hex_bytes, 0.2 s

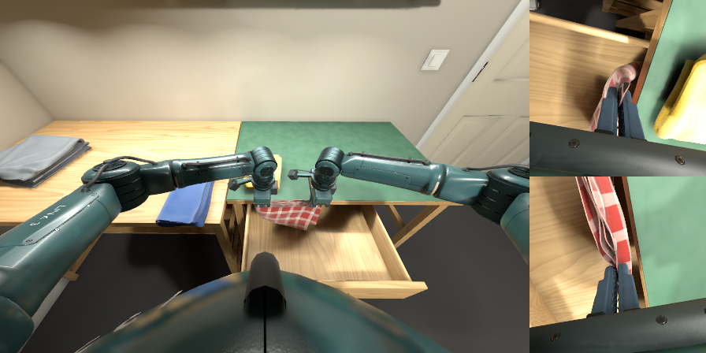R 164 500 371, 0 99 13, 2 -13 99, 4. L -8 501 370, -1 99 12, 1 -12 99, 4. Base. Head 0 45. Camera 1314, 0 71 71, 100 0 0

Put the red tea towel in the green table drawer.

80387A85F7EE800800FE87FF87A85E7ED801801FFF800800800800800
